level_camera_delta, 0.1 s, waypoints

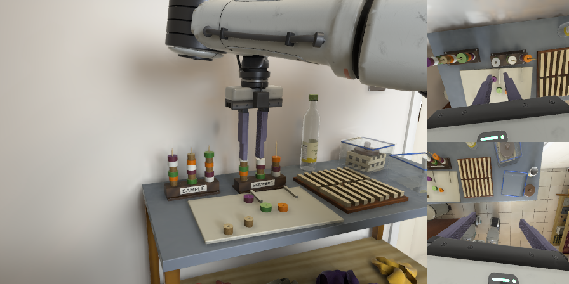R 520 44 651, 0 100 0, 99 0 14, 128. L 93 229 727, -1 100 2, 94 0 35, 33. Base. Camera 343, 0 26 96, 100 1 0

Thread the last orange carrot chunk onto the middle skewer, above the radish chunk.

R501500500 L512508481505487503500 B500500500
